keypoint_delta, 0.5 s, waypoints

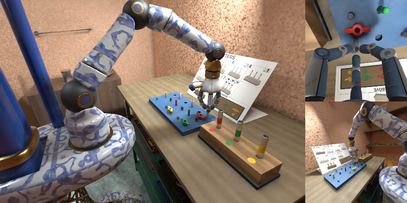R 234 379 649, -1 100 1, 27 -1 96, 16, tips 0 -17 145, 14 8 145, -13 8 145. Base. Camera 456, -3 45 89, 100 6 0

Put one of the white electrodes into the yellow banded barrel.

R500523500502501504499501495t500505501i498498501m502499501 B500500500
